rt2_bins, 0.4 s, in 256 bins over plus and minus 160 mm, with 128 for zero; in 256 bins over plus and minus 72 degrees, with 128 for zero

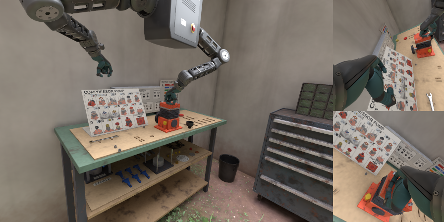R 73 -160 196, 0 1 -100, 97 -26 0, 4, tips 17 33 106, 18 60 108, 6 46 62, -10 44 55. L 341 159 361, -1 0 -100, -26 97 0, 30, tips 15 -16 107, 16 -78 108, 6 -44 74, -10 -40 66. Base. Camera -484 791 425, 51 -83 -24, -84 -53 6

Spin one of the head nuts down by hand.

0 128 128 148 128 128 128 239 128 126 129 128 130 129 128 128 128 128 128 128 128 128 128 128 128 128 175 128 128 128 128 128 128 128 128 128 128 128 128 128 128 128
